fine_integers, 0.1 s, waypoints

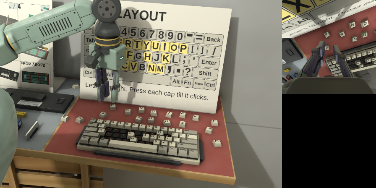R 606 -273 66, 0 0 -100, -53 -85 0, 24. Camera -89 -306 474, 86 -7 -50, -6 -100 4
60564,-27263,6601,30160,-8660,2,2401

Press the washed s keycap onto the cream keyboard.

61201,-26701,6282,30166,-8841,26,2400
